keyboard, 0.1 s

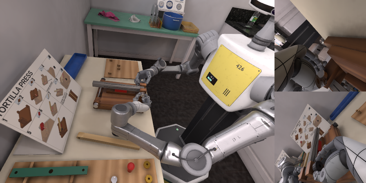R 119 557 679, -9 6 -99, -97 22 10, 26, tips 15 30 134, 25 71 135, 6 72 136, -11 46 61. L 114 558 571, 11 0 99, -90 -41 10, 17, tips 16 -35 134, 26 -68 135, 7 -68 135, -12 -47 60. Base. Camera 663, 10 68 73, 99 -15 0

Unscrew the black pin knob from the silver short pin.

R> a1 r1 l7 z3 thumb 0 -2 0 index 0 3 0 middle 0 3 0 L> r1 j7 x15 thumb 0 -1 -1 middle 1 1 -1
